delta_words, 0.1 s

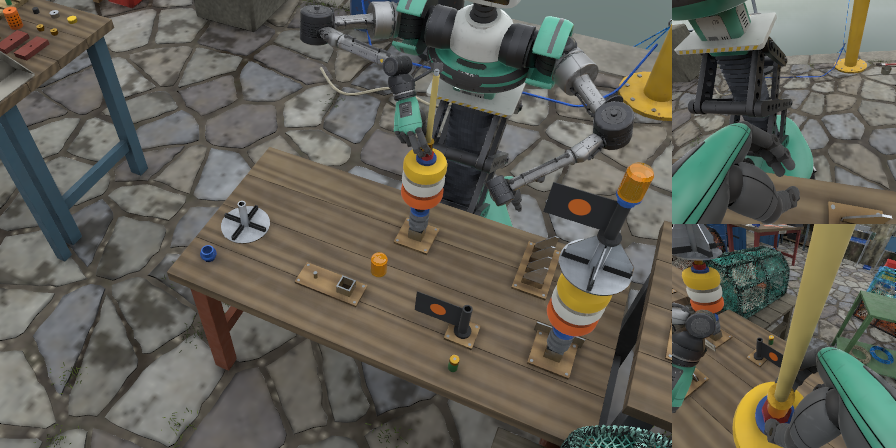R 222 1140 1263, 44 89 -8, -19 1 -98, 37, tips 15 21 124, 24 72 125, 6 72 125, -10 40 61, -22 40 56. L 496 1337 1229, 46 89 2, 5 -1 -100, 18, tips 15 -30 124, 23 -63 125, 6 -64 125, -10 -40 66, -21 -39 60. Base. Camera 1523, -1 76 65, 100 2 0

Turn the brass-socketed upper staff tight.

R up 2 near 2 ccw 21 close 1t500500500i500500500m501500500r500500504l500500502 L right 0 open 1t500500500i500500500m500500500r500500500l500500500 B500500500
